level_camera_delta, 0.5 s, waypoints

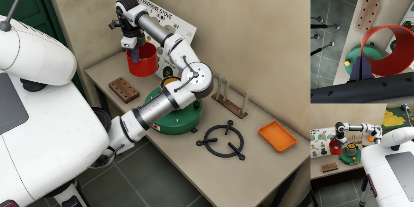R -132 712 909, 0 100 1, 30 -1 95, 3. Base. Camera 1773, -6 73 68, 100 8 0

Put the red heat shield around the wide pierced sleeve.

R615457381500500500497 B500500500
